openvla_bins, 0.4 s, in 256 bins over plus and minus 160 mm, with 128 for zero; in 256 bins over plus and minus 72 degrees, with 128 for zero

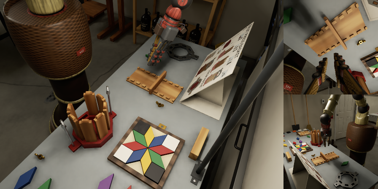R 45 -157 883, -36 70 61, 40 71 -58, 19. Base. Camera 719, 3 -66 -75

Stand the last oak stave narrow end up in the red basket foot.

171 121 177 105 88 118 38 128 128 128
